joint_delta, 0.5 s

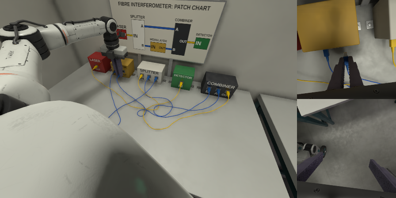R joints 30 122 -23 100 119 -96 -3, 283 -543 233, 0 0 -100, 0 -100 0, 128. L joints 108 78 -112 71 94 -84 18, 435 610 53, 5 3 -100, 44 -90 0, 11. Torso joints 363. Base. Head 45 45. Camera 127 58 455, 50 50 -71, 71 -71 0

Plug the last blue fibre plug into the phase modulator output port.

L476451505419523509465489 B500500500
